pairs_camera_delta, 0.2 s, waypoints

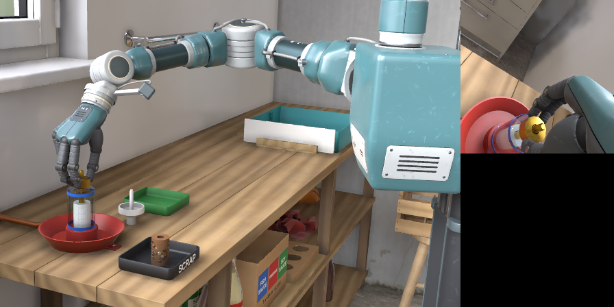R -283 46 1286, -5 97 26, -49 20 -85, 26, tips 15 27 124, 23 68 125, 6 68 125, -10 43 56, -22 42 51. Base. Camera 502, 4 -97 -25

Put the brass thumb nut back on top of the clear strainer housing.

position x=+0 y=+0 z=+0 rotation rx=-1.2 ry=+17.4 rz=+4.6 grip=-15 thumb thumb_x=+2 thumb_y=+22 thumb_z=-7 index index_x=-1 index_y=-9 index_z=-2 middle middle_x=+0 middle_y=-11 middle_z=-4 ring ring_x=+0 ring_y=+0 ring_z=+0 little little_x=+0 little_y=+0 little_z=+0 | base forward=+0 left=+0 turn_left=+0.0
